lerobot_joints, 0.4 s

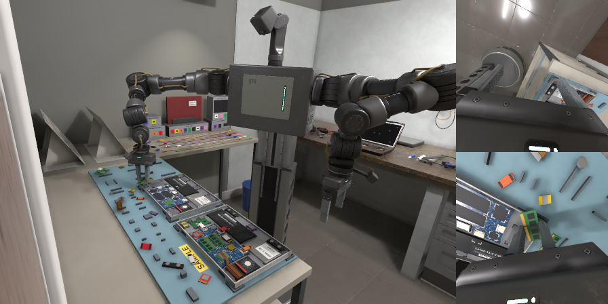R joints 83 68 -112 112 -65 -13 -66, 386 -456 65, 0 -1 -100, 30 -95 1, 29. L joints 106 51 -125 129 -66 -6 -122, 397 338 160, 0 0 -100, 97 -26 0, 110. Torso joints 822. Base. Camera 1182 363 570, -85 -42 -32, -46 89 5
{"right_j1.pos": 82.7, "right_j2.pos": 67.7, "right_j3.pos": -111.6, "right_j4.pos": 111.8, "right_j5.pos": -64.7, "right_j6.pos": -13.0, "right_j7.pos": -65.5, "right_grip.pos": 26, "left_j1.pos": 106.0, "left_j2.pos": 51.0, "left_j3.pos": -124.9, "left_j4.pos": 128.8, "left_j5.pos": -66.1, "left_j6.pos": -5.8, "left_j7.pos": -121.5, "left_grip.pos": 100, "t1.pos": 821.6, "forward.pos": 0.0, "left.pos": 0.0, "turn_left.pos": 0.0}

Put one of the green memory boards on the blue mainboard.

{"right_j1.pos": 84.3, "right_j2.pos": 51.6, "right_j3.pos": -113.8, "right_j4.pos": 114.0, "right_j5.pos": -65.2, "right_j6.pos": -14.6, "right_j7.pos": -87.6, "right_grip.pos": 17, "left_j1.pos": 106.1, "left_j2.pos": 51.0, "left_j3.pos": -124.8, "left_j4.pos": 128.9, "left_j5.pos": -66.2, "left_j6.pos": -5.7, "left_j7.pos": -121.4, "left_grip.pos": 100, "t1.pos": 820.6, "forward.pos": 0.0, "left.pos": 0.0, "turn_left.pos": 0.0}
